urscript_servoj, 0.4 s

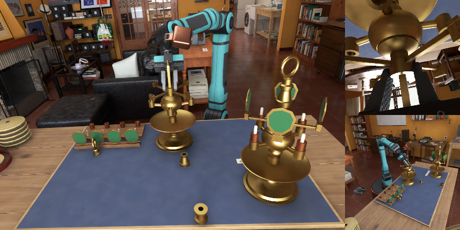R joints 16 -10 102 27 52 -41, 680 -99 1101, 67 18 -72, -25 97 0, 30. Base. Camera 1421 155 1405, -83 -28 -47, -28 96 -8
servoj([0.2865, -0.1821, 1.7805, 0.4747, 0.9045, -0.7119])
rq_move(185)
set_base([0.000, 0.000, 0.0000])

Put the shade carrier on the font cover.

servoj([0.2859, -0.1825, 1.7839, 0.4769, 0.9007, -0.7135])
rq_move(141)
